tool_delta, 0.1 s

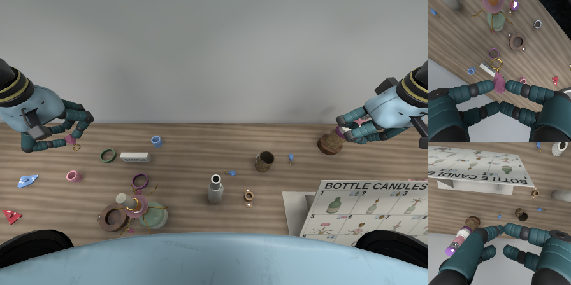R 323 348 211, 0 100 0, -100 0 -9, 0, tips 1 1 132, 19 13 106, -19 13 106, -19 -13 105. L -316 351 212, 0 100 0, -77 0 -63, 14, tips 18 15 108, 19 -15 108, -19 -6 108, -19 6 108. Base. Head 0 60. Camera 680, 0 87 49, 100 0 0

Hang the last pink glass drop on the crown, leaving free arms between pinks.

R502497500500500500500t500500501i500500500m500500501r500500500 L504499498500500500486t500498499i500504497m500502499r500498499 B473458500 E500500
